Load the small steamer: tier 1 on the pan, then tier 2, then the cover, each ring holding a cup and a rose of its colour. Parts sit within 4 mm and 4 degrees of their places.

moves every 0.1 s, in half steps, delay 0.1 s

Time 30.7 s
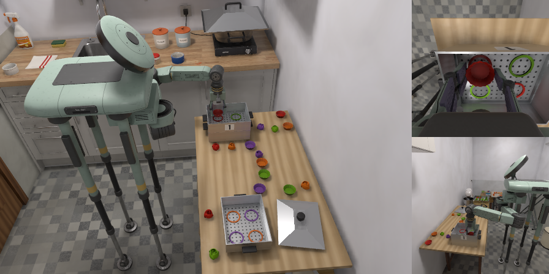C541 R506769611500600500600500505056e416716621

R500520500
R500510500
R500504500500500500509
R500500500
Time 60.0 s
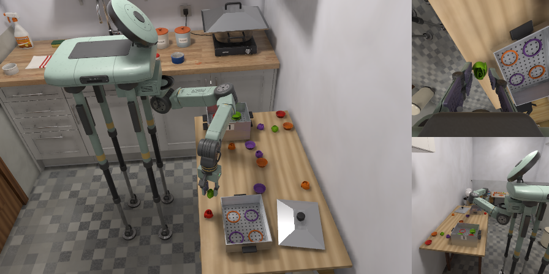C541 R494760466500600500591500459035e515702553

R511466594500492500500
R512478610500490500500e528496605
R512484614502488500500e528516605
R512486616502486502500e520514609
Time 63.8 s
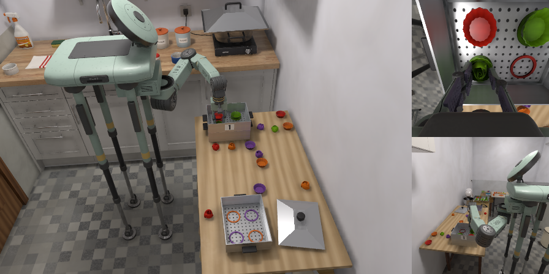C541 R507770591500600500600500504035e468716672

R500500500
hold
hold
hold
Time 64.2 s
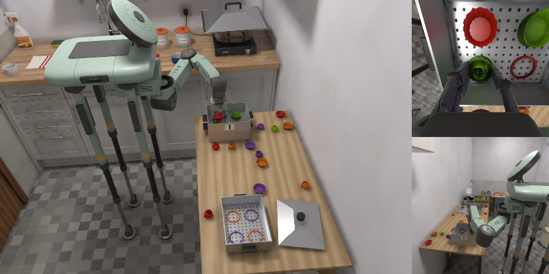C541 R507770591500600500600500505048e468716672

hold
R500472500
R502440500
R510412504
R524406511502502500500
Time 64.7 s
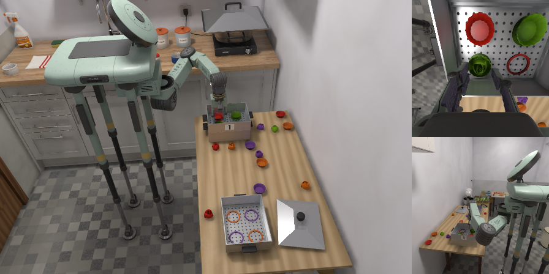C541 R507763591500600500600500505048e468713672

R551420522506506500500e507440482
R575446533510510500507e513438476
R595474539512512500500e527456475
R603498543514514500512
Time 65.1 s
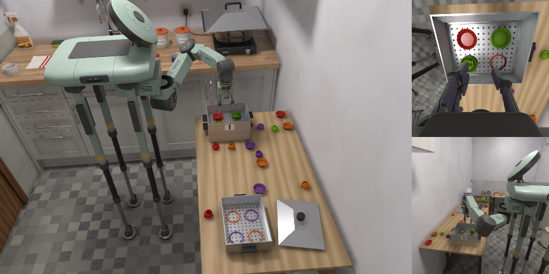C541 R519748596500600504600500501051e469702669

R607512546516516499500
R605514546516518497505
R605514546516520497500
R605514546516520497500
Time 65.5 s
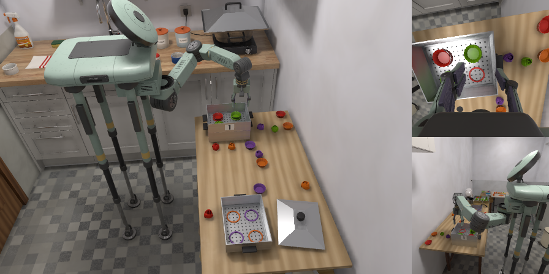C541 R540750605501599514599500489065e478701664

R605516544514520496500
R605518544512520494507
R603524543508520494500
R605528544504520496500
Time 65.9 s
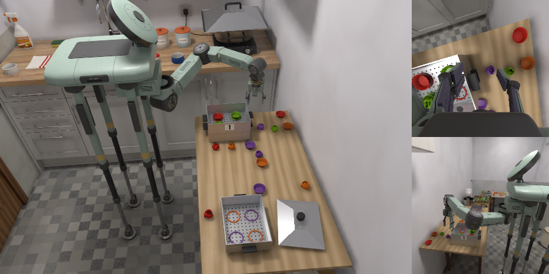C541 R561753614505597522597501475072e487702658

R601532543502518498500
R601536541502516498500
R599540541502514498500
R599544539500514496500
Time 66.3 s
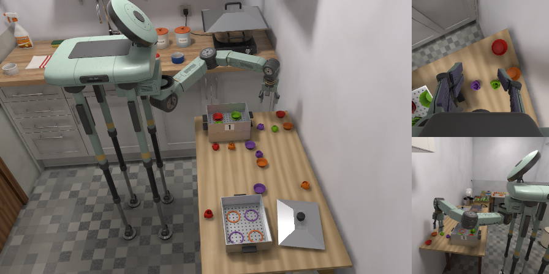C541 R582759623508597523593501464072e496707653

R591548539500510496500
R579552535
R557552524502502498500
R532544511
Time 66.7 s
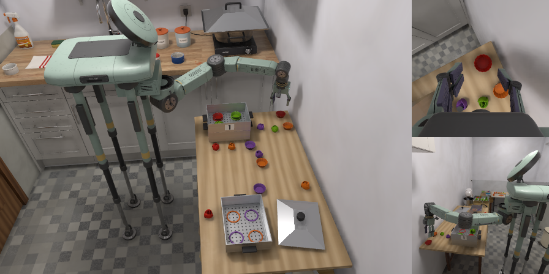C541 R599769630509597522591500459072e506713644

R512526504
R506512502
hold
hold
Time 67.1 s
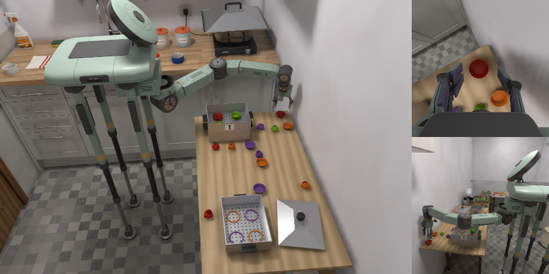C541 R602774631510597523591500459072e508717642

hold
R496522500
R494544502
R496562502
R500562500500500500497
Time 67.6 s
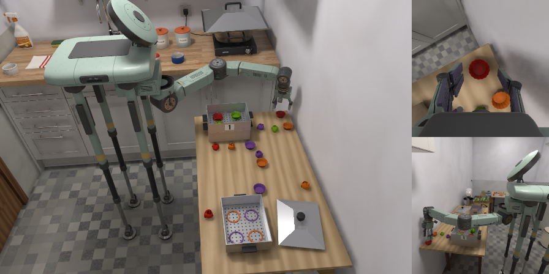C541 R601778631510597523591500459072e508719643

R500550498
R500536498500500500493
R500518500
hold
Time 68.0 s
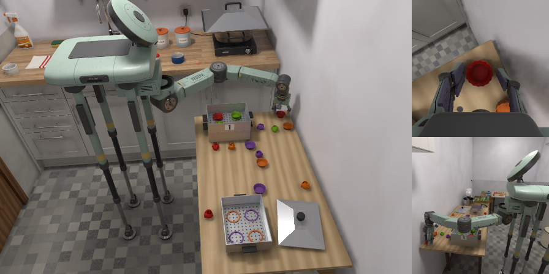C541 R601788631510597523591500459066e508724643

R500502500
R500500500500500500489
hold
hold
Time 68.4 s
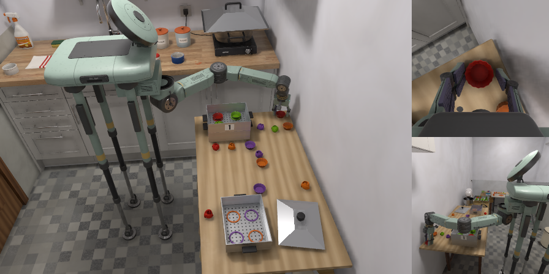C541 R601789631510597523591500459062e508724643

hold
hold
hold
R490474496
R480446489
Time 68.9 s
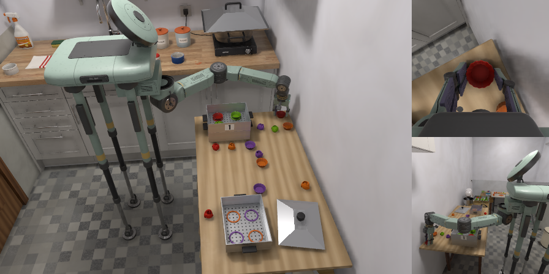C541 R601789631510597523591500459056e508724643

R459426477500494500500
R441426466500490500500e469460529
R429428460500486500500e465462531
R421430455500484502500
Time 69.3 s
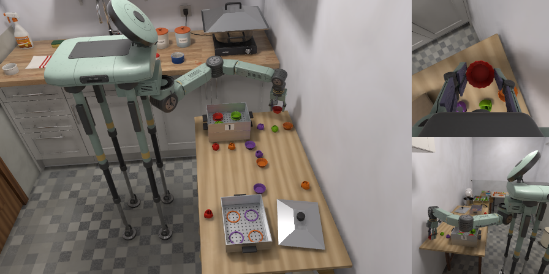C541 R592775626510597523593500463056e504717647

R419432455500482502500
R418434453498480502500
R418438453498478502500
R416444451500476502500
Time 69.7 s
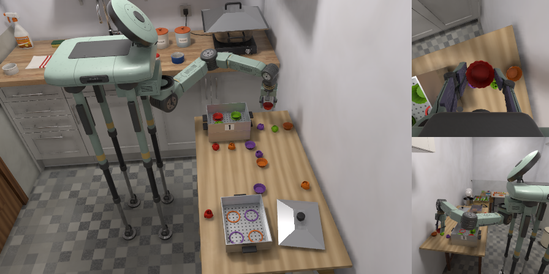C541 R575761617507597524597499475056e497708652

R412454449500476502500
R410462447500476502500
R406468445498476502500
R404474443498478502500
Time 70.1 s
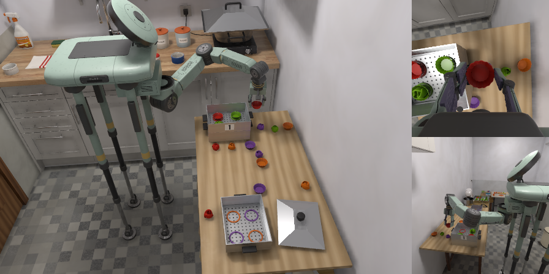C541 R557752606503597525600499492056e492701654

R404486445498480504500
R408500447500484504500
R425530455500490502500
R449556468e508526506
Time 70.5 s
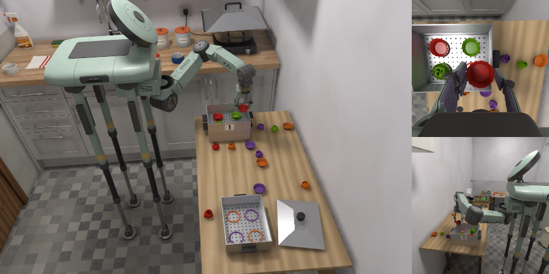C541 R538750595500597525600499504056e488696655

R473562483e510532506
R490548494
R498528498
hold
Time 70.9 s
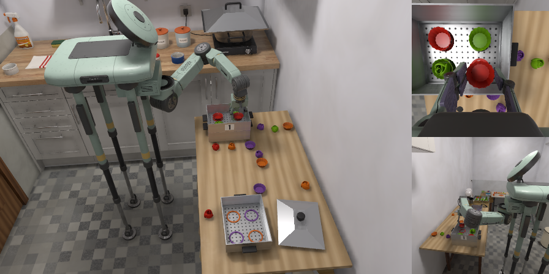C541 R533761592499597525600500505056e490701656

hold
hold
R500522500
R500546500
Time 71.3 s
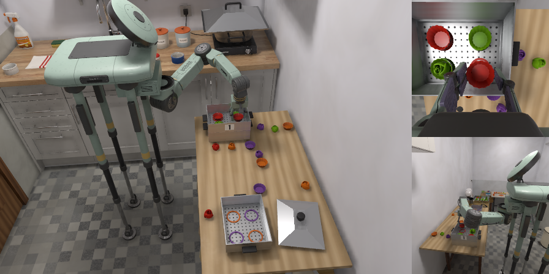C541 R533762592499597525600500505056e490701656

R500554500
R500546500
R500530500
R498520500
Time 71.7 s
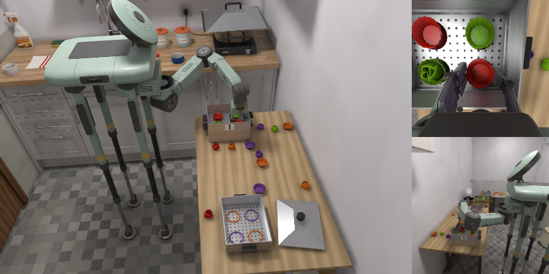C541 R533772592499597525600500505056e491705656

R500510500
R500504500500500500509
hold
hold
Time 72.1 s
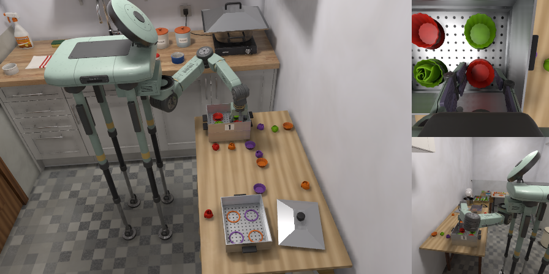C541 R533774592499597525600500505059e492707657

hold
hold
hold
R500472500
R500440500
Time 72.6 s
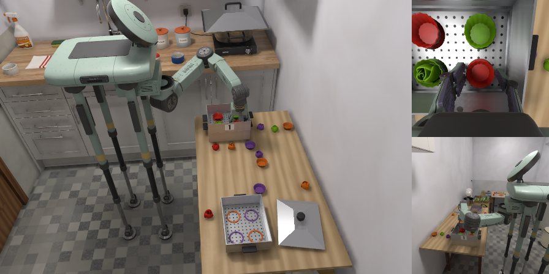C541 R533773592499597525600500505065e492707657

R496412498
R488402492
R471412475498500500500
R451436456496500502500
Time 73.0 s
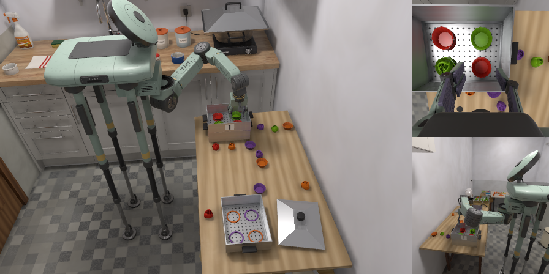C541 R531755591499597524600499505065e489699656

R434476442494500502500
R424508431492500500491
R416528427490500500500
R418534429492500502500
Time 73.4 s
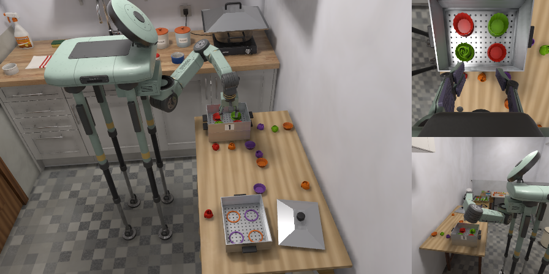C541 R518752578500598520600499505065e490694653

R426540435494500502500
R434550442
R455568458
R477582477
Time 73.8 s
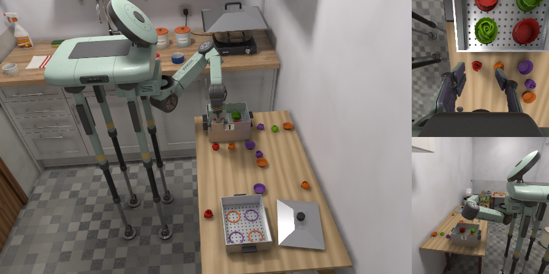C541 R503761566500598517600499504060e496693646

R490576492
R496554498
R498528500
R500510500
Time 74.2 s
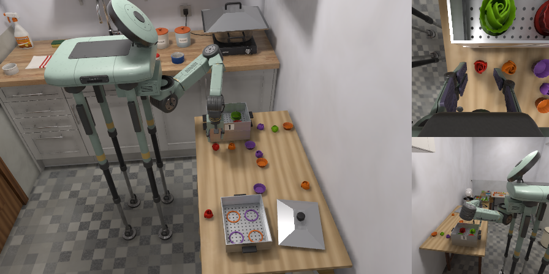C541 R501774564499599517600500505056e501698643

R502502500
hold
hold
hold
R500528496
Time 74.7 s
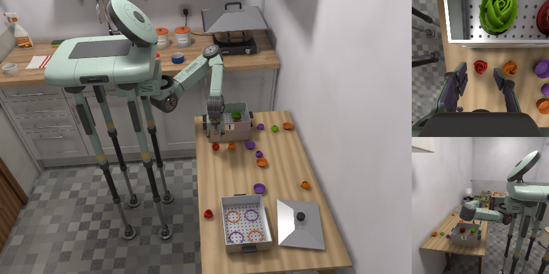C541 R501775564499599517600500505056e502698643

R502556494500500500497
R502564494
R502548498500500500493
R500528500
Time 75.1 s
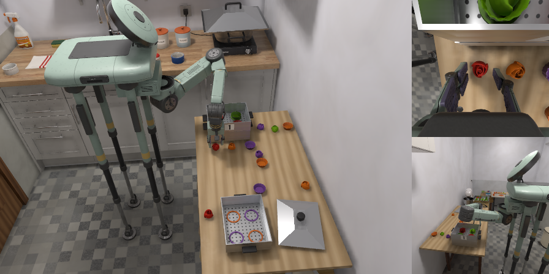C541 R502785563499599517600500505052e505702641

R500510500
hold
hold
R500500500500500500485
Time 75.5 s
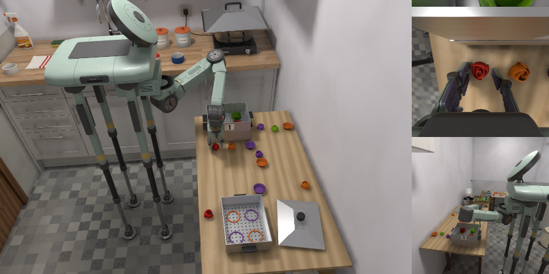C541 R502787563499599517600500505048e506704640

hold
hold
hold
hold
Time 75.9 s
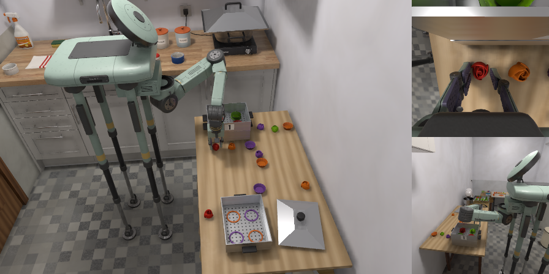C541 R502787563499599517600500505040e506704640

hold
hold
hold
R500472502500500500497
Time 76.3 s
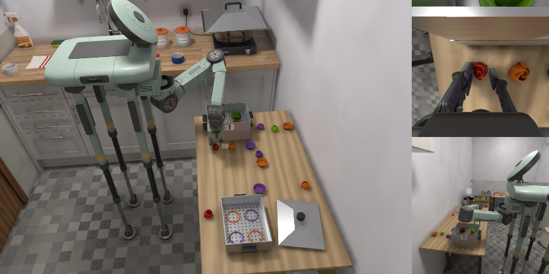C541 R502787563499599517600500505035e506704640

R502442504e482476511
R508414506e473468519
R512400510e467464521
R518394515e463462523
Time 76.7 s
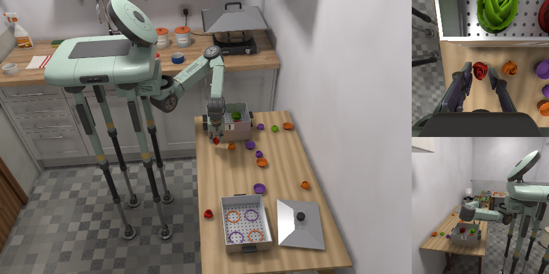C541 R503775564499599516600500505035e503700643

R519392519e461466523
R521406521500500500500
R525420525498500500500
R541444537496500500500
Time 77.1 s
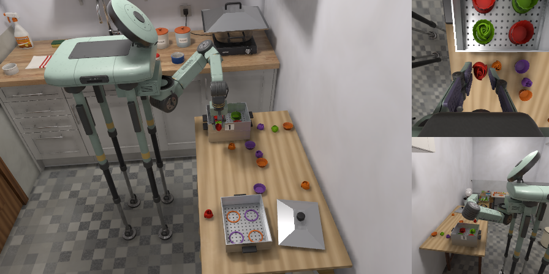C541 R507754568500599516600500505035e495693647

R558462552494500500500
R572472564490500500500
R576478571490500500500
R576494571
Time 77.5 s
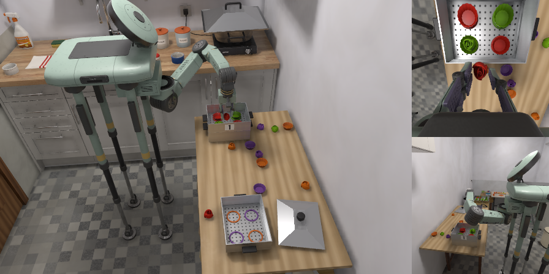C541 R519746579499600510600500505035e488696655

R574514569
R554546548
R535568533e486504512
R518568515500500498500e486494508
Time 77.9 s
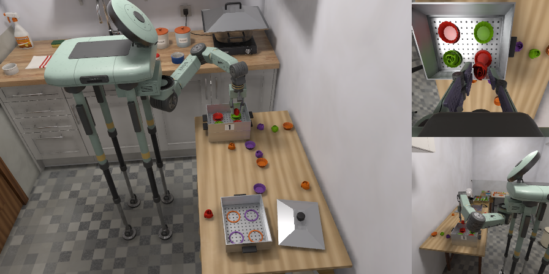C541 R532751591499600508600501505035e484703661

R506550506
R500528500
hold
hold
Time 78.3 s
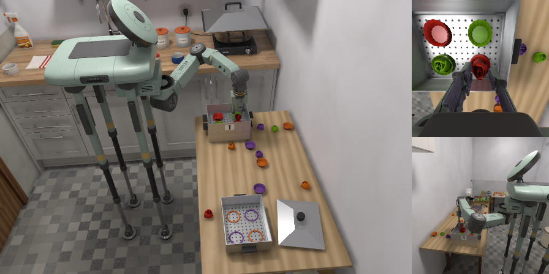C541 R533760592500600508600500505035e483704662

hold
R500520498
R500538498
R500544498
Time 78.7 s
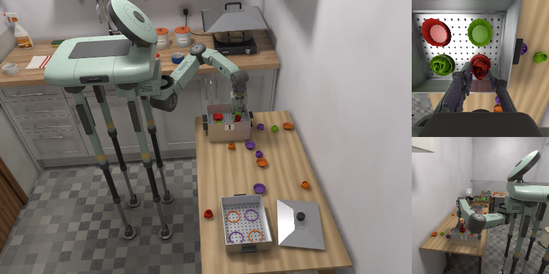C541 R533763592500600508600500505035e483704662

R500534500
R500524500
R498518500
hold
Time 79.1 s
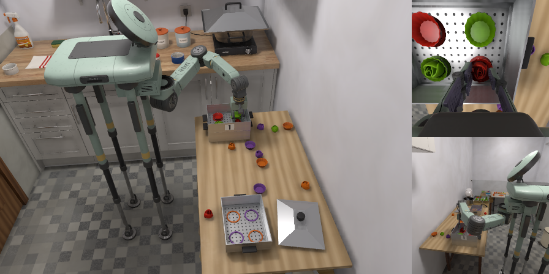C541 R533769592500600508600500505035e484708663

R500502500500500500513
hold
hold
R500500500
hold
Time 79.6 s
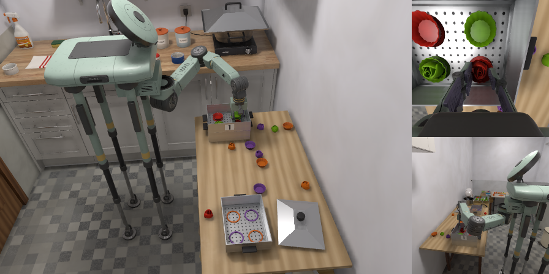C541 R533770592500600508600500505035e484708663

hold
hold
hold
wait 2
R500472500
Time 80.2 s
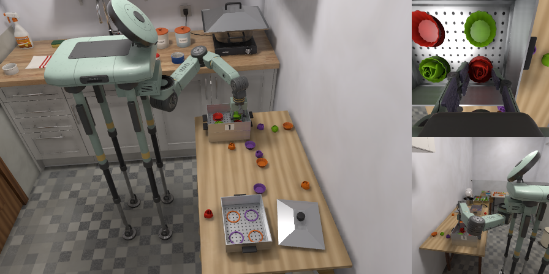C541 R533770592500600508600500505048e484708663

R502440500
R512414502
R528408503500502500500
R556430506498510500500
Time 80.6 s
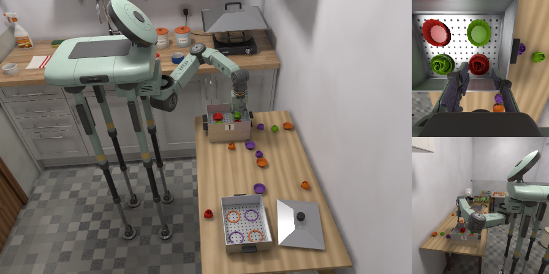C541 R534757592500600508600500505048e483703662

R582464509496518500500
R602500511494524502500
R608522512494528502508
R610534510492530500500
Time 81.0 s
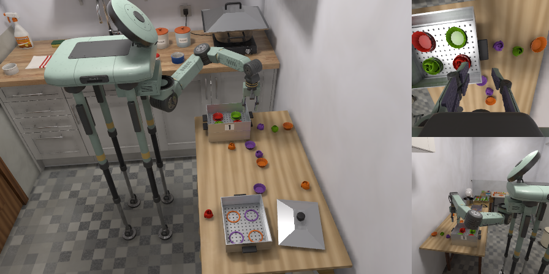C541 R552751594500600505600501491048e489702657

R608540512492530500500
R604548512494526498500
R600558511498522498500
R590566509500518498500
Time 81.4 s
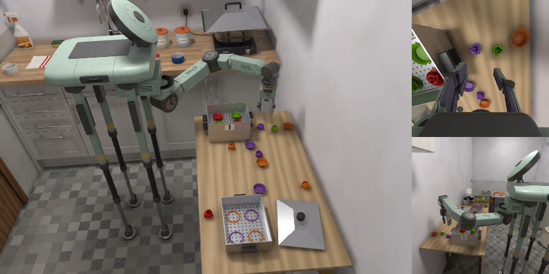C541 R573759596499600500596501472056e500710650

R576570507500512498500
R550562506
R528552503
R510530502
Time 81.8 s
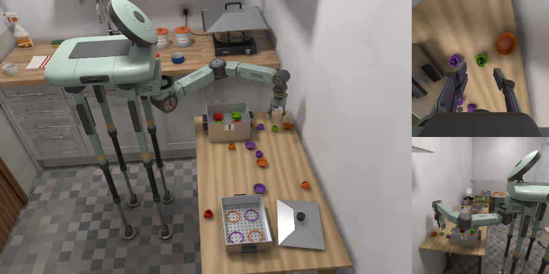C541 R587772598499600499594501465056e508717642

R504514500
hold
hold
hold
R498530500
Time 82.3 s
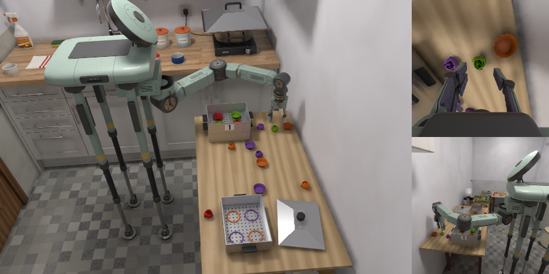C541 R587775598500600500594500465056e509719642

R496556498500500500497
R496566498
R500550500500500500494
R500528500
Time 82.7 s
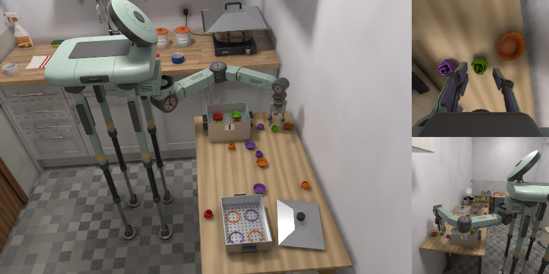C541 R587784598500600500594500465053e508724643

R500512500
hold
hold
R500498500500500500485
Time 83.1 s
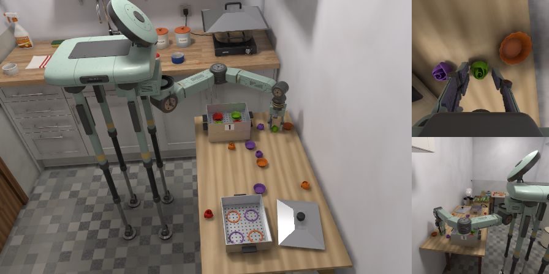C541 R587787598500600500594500465049e509726643

hold
hold
hold
hold
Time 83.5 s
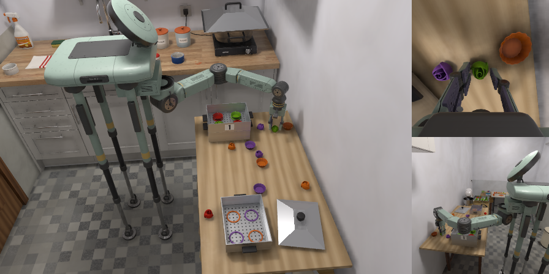C541 R587787598500600500594500465041e508725643

hold
R500502500
hold
R500502500500500500497
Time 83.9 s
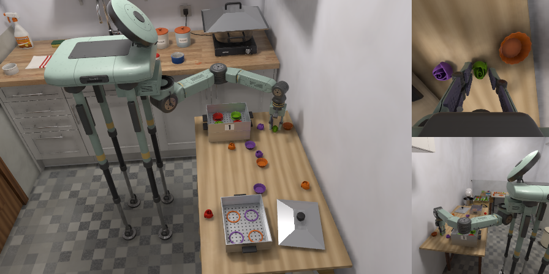C541 R587787598500600500594500465035e509725643

hold
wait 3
R494476502
R486446504
R470420509500496498500
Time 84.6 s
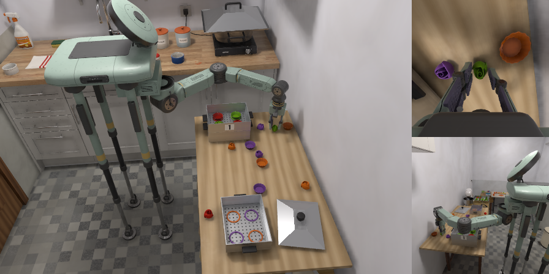C541 R586784598500600500594500465035e508725643

R454412512500492500500
R441410516500488500500
R437412516500486502500
R431414518500484502500
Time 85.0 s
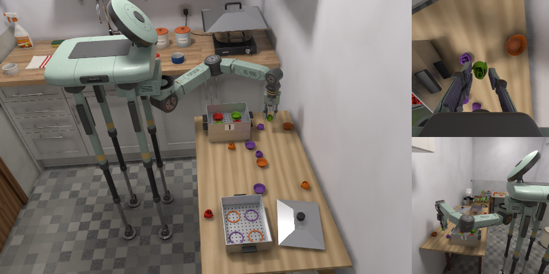C541 R576767600501600500596499471035e502716649

R427418520500482502500
R419430523500478500500
R411446525500474502500e434476544
R403462527500472502500
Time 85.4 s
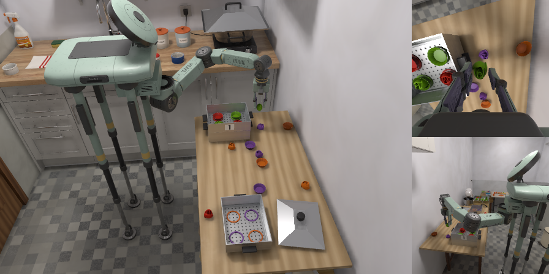C541 R561751604501600500599499485035e491707657

R397472527500474502500
R399490527500478502500
R407508525500482502500
R427540520
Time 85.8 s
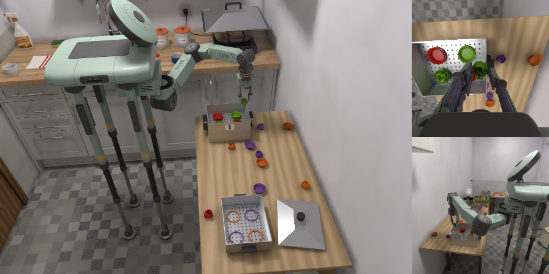C541 R540747610501600500600499502035e475704666

R454562512498496502500
R478564505
R492550502
R498526500
